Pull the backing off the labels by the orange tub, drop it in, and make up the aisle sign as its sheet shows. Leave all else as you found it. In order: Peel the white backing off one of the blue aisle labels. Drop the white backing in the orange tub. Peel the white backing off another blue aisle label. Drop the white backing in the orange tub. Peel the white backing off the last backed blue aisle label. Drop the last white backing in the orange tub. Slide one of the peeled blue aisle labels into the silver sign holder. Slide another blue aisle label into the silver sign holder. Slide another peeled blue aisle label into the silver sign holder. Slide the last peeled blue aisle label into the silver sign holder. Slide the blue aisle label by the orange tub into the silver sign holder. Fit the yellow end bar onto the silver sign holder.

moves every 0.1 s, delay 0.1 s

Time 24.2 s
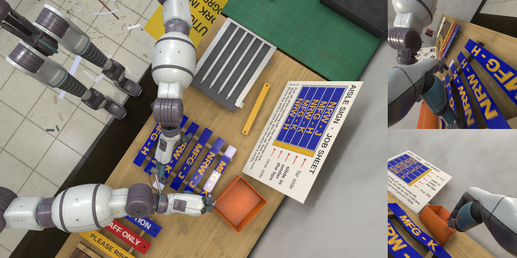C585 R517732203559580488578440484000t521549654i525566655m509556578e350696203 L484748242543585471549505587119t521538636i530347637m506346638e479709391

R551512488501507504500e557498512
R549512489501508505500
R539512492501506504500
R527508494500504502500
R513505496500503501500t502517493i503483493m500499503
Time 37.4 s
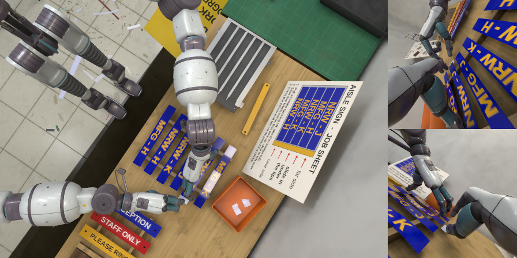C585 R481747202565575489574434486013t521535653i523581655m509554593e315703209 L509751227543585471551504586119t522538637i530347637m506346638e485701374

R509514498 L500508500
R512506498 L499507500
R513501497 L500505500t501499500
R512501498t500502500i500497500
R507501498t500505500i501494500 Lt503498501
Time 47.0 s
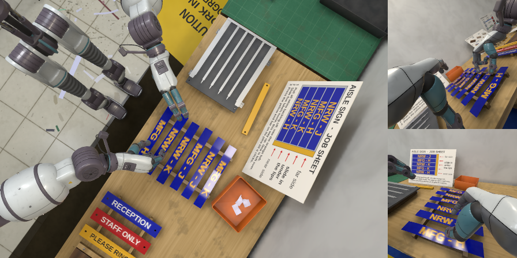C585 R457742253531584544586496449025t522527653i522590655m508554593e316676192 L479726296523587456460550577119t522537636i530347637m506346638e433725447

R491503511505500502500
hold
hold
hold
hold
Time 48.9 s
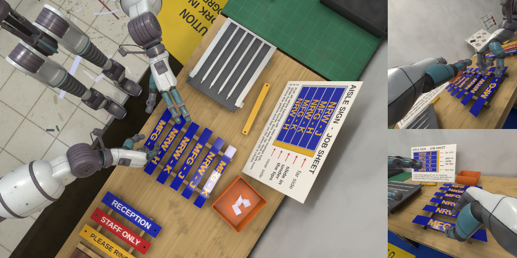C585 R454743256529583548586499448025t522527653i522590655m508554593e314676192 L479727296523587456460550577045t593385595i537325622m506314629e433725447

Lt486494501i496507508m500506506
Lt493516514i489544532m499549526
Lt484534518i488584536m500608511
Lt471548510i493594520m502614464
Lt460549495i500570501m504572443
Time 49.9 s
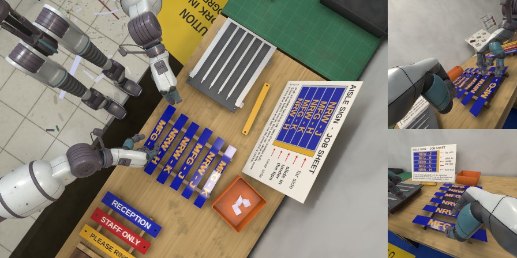C585 R454743256529583548586500448025t522527653i522590655m508554593e314676192 L479727296523587456460550577000t532444602i525438654m508446595e433725447

L495516492i500500501
L492530486t499500499i500501500
R500501501 L490540482
R502505504 L490539483
R505510509501499501500 L492531487i500501500
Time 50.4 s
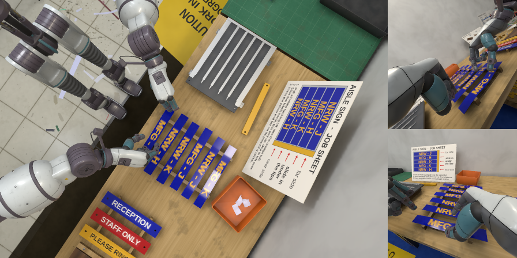C585 R454743257529583548586500448025t522527653i522590655m508554593e315677192 L475742289523587456460550577000t530445600i526440654m508446593e424732441

R507514512501499502500 L496524493
R507517513e514512504 L499520498
R505518510 L500517500
R503516505 L500514500
R500514501 L499509500
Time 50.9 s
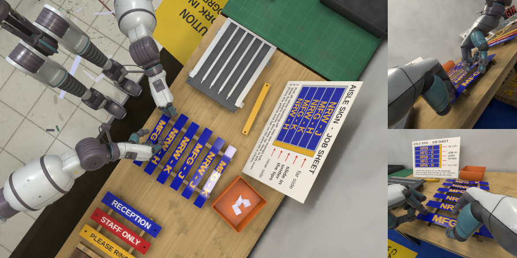C585 R457752262527583549586502449025t522527653i522590655m508554593e320683194 L474752287523587456460550577000t530445600i526440654m508446593e420734439

R499511501
R498508502
R499505501
R499504500
hold
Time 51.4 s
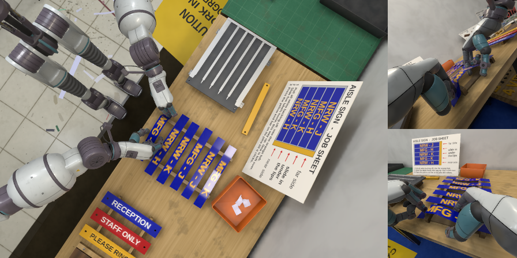C585 R456755263528583549586501449025t522527653i522590655m508554593e319685196 L474753287523587456460550577000t530446600i526440654m508446593e419734440

hold
Li500501500
hold
Rt499499500
hold
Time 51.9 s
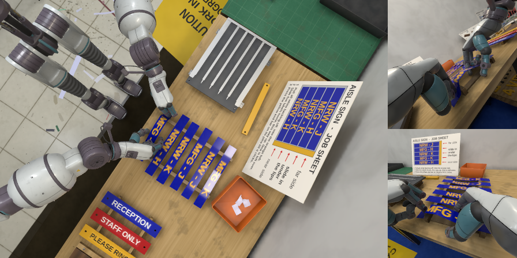C585 R456755263527583549586501449025t522526653i522590655m508554593e319685196 L474753287523587456460550577000t530445600i526441653m508446593e419734440

Li500501500
R500499500t499499501i499501500
Rt500503500i500497500
Rt500507500i501493500 Li500501500
Rt500510500i501490500
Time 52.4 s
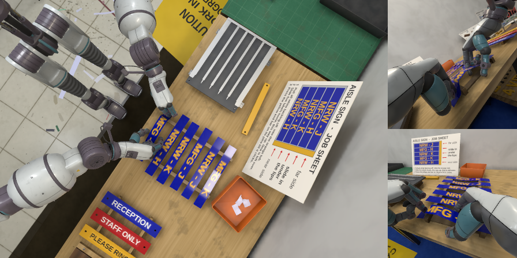C585 R456755263527583549586502449021t522529653i523587655m508554593e319685196 L474753287523587456460550577000t530446600i526441654m508446593e419734440

Rt500503500i500496500
Rt500502499i500498499m500500498
Rt500500499i500499500m500501500
Rt500503500i500497500m500500501
hold
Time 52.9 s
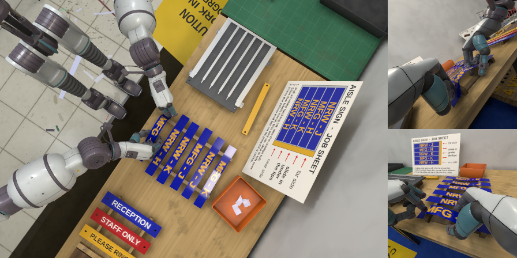C585 R456755263527583549586501449013t522534653i523581655m508554592e319685196 L474753287523587456460550577000t530445600i526441653m508446593e419734440

Rt500503500i501497500
Rt500499500i500501500
Rt500502500i500498500m500500498
Rt500500501i499500500m500501500
Ri500501500
Rt500503499i500498499m500500499
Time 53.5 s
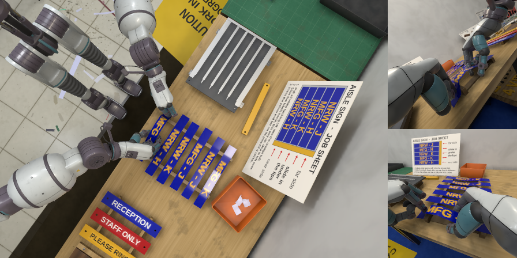C585 R456755263527583549586501449010t522536654i523579655m508555593e320685196 L474753287523587456460550577000t530445600i526441653m508446593e419734440

Rt500502499i500499500m500500501
Rt500503499m500499500
Rt500502500m500500498
Ri500499500m500500496
hold
Rt499501500i500499500m500500497
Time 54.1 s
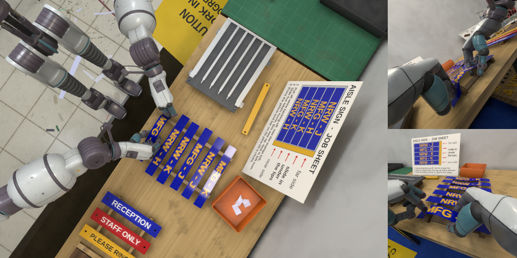C585 R456755263527583549586501449005t522540653i523577655m508554590e320685196 L474753287523587456460550577000t530445600i526441653m508446593e419734440

Rt499498500i500500501m500500503 Li500501500
Ri500501500m500500503
Li500500499
Rm500500502
hold
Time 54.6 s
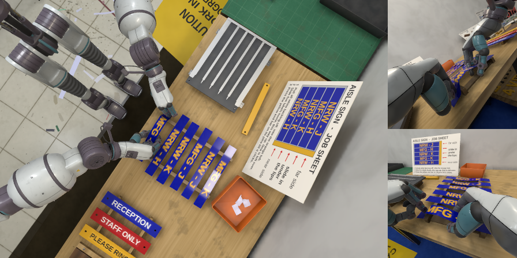C585 R456755263527583549586501449007t521539653i524577655m508554592e319685196 L474753287523587456460550577000t529446600i526441653m508446593e419734440

Rt500495500i499505500 Li500499500
Rt500492500i499508500 L500501499
Rt500490500i498510500 L500502499i500498501
Rt500491500i499508500
hold
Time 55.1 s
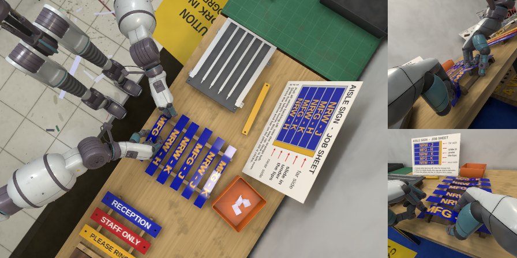C585 R456755263527583549586501449020t521530653i522587655m508554593e319685196 L474753287523587456460550577000t529446600i526440654m508446593e419734439

L500500500
Li499500500
hold
Li500501500
hold
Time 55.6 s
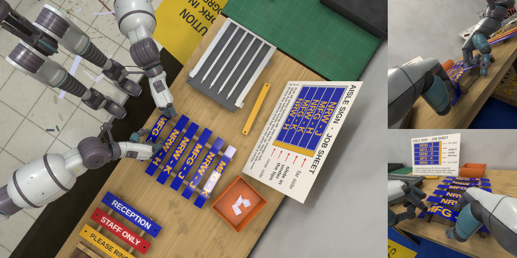C585 R456755263527583549586501449026t521526653i522590655m508554593e319685196 L474753287523587456460550577000t530445600i526439654m508446593e419734439

Rt500503500i500497500
Rt500507500i500494500 Li500501500
Rt500510500i501491500
Rt500507500
Rt500501500i500498500m500500498
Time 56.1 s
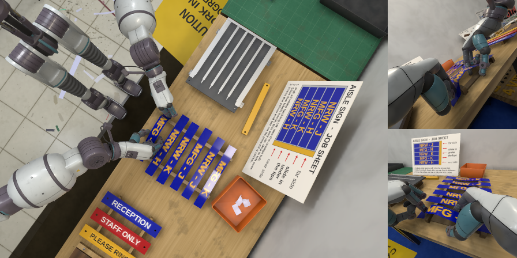C585 R456755263527583549586501449014t521534653i523582655m508554593e319685196 L474753287523587456460550577000t530445600i526440654m508446593e419734439

Ri500500501m500501500
Rt500501500i500497500m500500501
Rt500503501m500500501
Rt500504501
Rt501500500
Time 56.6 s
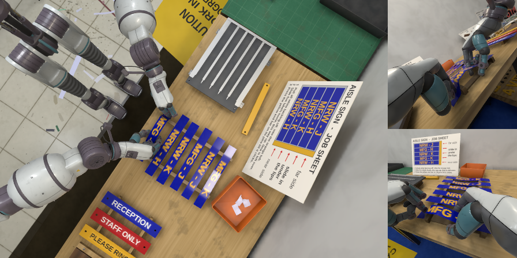C585 R456755263527583549586501449010t521536653i523579655m508554593e320685196 L474753287523587456460550577000t530446600i526440654m508446593e419734439

Rt500502499i500496499m500500498
Rt500502499m500500496
Ri500497500
Ri500502501m500500502
Rt500502500i500501500m500500502
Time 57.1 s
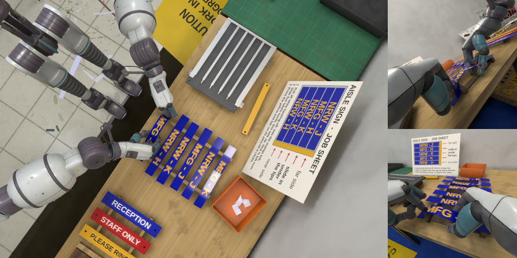C585 R456755263527583549586501449006t521538653i524575654m509554589e319685196 L474753287523587456460550577000t530446600i526440654m508446593e419734439

Rt500500501i500502500m500500503
hold
Rt500495500i499505500 L500501500
Rt500492500i499508500 L500502500
Rt500490500i499511500
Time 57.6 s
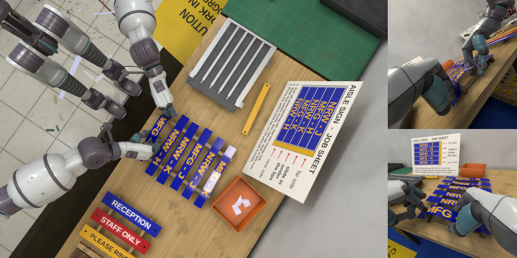C585 R456755263527583549586501449010t521536653i523579654m509554593e319685196 L474754287523587456460550577000t530446600i526440654m508446593e419734440

Rt500491500i499509500
hold
hold
hold
hold
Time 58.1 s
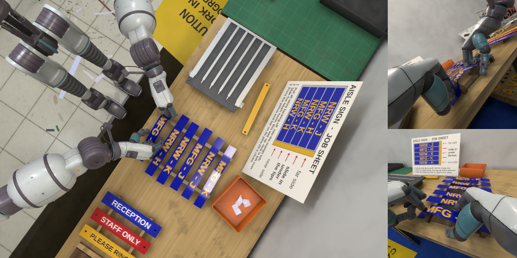C585 R456755263527583549586501449026t521526653i522590654m509554593e319685196 L474754287523587456460550577000t530446600i526440654m508446593e419734440

hold
Rt500505500i500497500
Rt500508500i500494500
Rt500511500i501491500
Rt500504500i501490500
Rt500503500i500496500
Rt500503500i500497500
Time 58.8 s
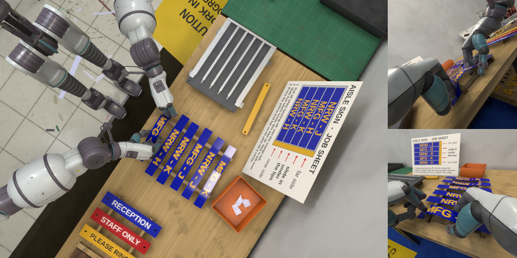C585 R456755263527583549586501449011t521535653i523579655m509554593e319685196 L474754287523587456460550577000t530446600i526440654m508446593e419734440

Rt500502500m500500499
Rt500502499i500497499m500500497
Rt500501500i500501500m500500501
Rt500503500i500498500m500500499
Rt500502500i500499500m500500498
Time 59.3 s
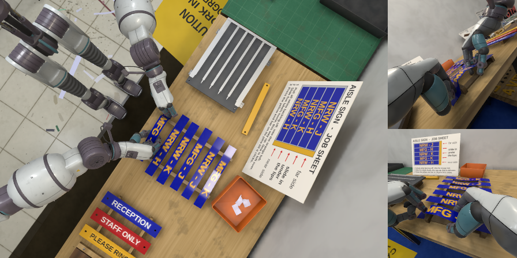C585 R456755263527583549586501449007t522538653i523578654m509554592e319685196 L474754287523587456460550577000t530446600i526440654m508446593e419734440

Rt499500500i500501500m500500501
Rt500499500i500501500m500500502
Rt500499500
hold
hold
L501495502
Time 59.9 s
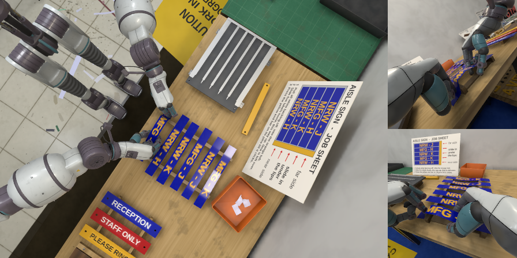C585 R456755263527583549586501449007t521539653i524578654m509554593e319685196 L474754287523587456460550577000t530446600i526440654m508446593e419734440

L502490504
L504485505
L505484507
Rt500502500i500499500m500500499 L507480510
Rm500500497 L510474514
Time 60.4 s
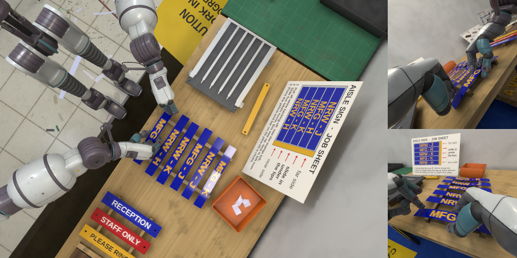C585 R456755263527583549586501449006t521539653i524578654m509554593e319685196 L476746290523587456460550577000t530446600i526440654m508446593e423731443

Rt500499500i500501500m500500501 L518469519500498500500
Rt500501500i500499500m500500501 L526468523499496499500
Rt500502500m500500499 L537477521498492498500
Ri500498500m500500496 L545489517498488498500
Rt500503499 L550497513498485498500
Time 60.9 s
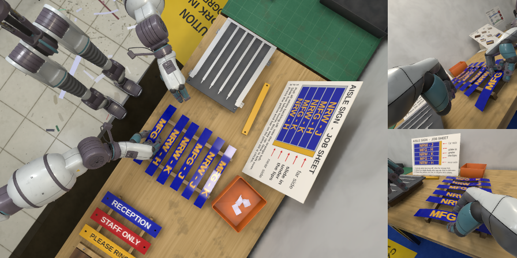C585 R456755263527583549586501449005t522540653i524577655m509555591e319685196 L489734300528585456455552572000t530446600i526440654m508446593e428726449

Rm500500497 L552500512497483497500
Rt500501500m500500499 L552501511497483497500
L551501512497483497500
Rm500500501 L551500512498483496500
Rm500500502 L549501511498484496500
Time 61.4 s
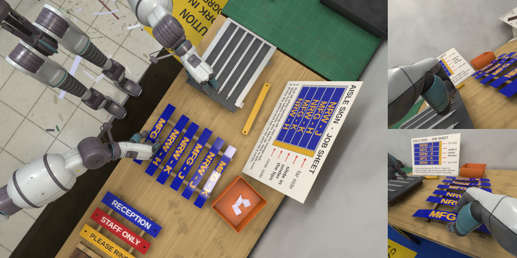C585 R456755263527583549586501449004t522541653i524576655m509555588e319685196 L518733308544582463437557553000t530446600i526440654m508446593e420735436

Ri500501500 L539501508498487497500e492513471
L526501505499491498500
Rm500500501 L513501502
R500500500t500499500i500499500 L504501501500498499500
hold
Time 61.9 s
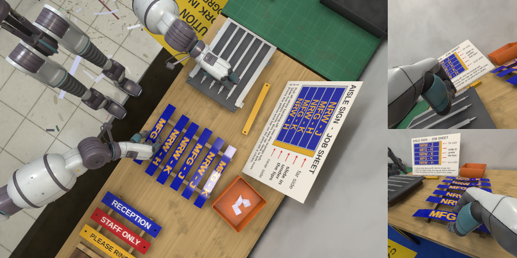C585 R456755263527583549586502449004t522541653i524577655m509555590e320685196 L531734311551580468433560543000t530446600i526440654m508446593e419739427

Rm500500501
R500499500t500501500 L500500500
R500494500t500499500 L500500504
R500486500 L500500508
R501477502 L500500511
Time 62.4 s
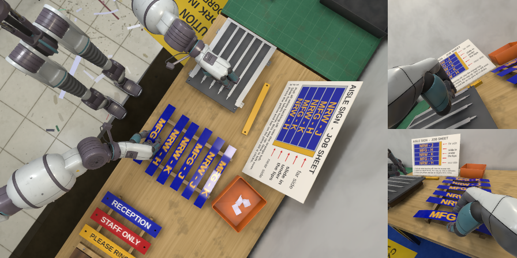C585 R456752262527583549586501449006t521539653i524576655m509554591e319684195 L530734313551580468433560543000t530446600i526440654m508446593e418738428

R502470505 L500500510
R505461508e508486492 L500500507
R506453510e512483491
R508448511e515484491
R509450512e518487492
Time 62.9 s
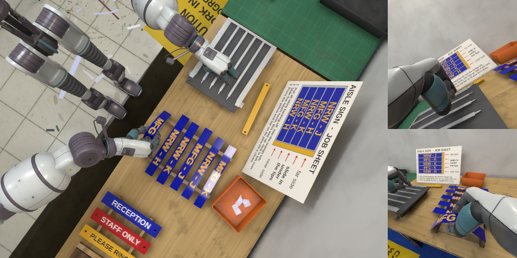C585 R459731266528583549586501449006t521539653i524576655m509554591e323677191 L530733316551580468433560543000t530446600i526440654m508446593e418737431

R519455514500500500500e529494495
R531462515500500499500e539501499
R542477515500500498500e548509504
R549490514499501498500e551515509
R552497513499501497500t500501500e552517513
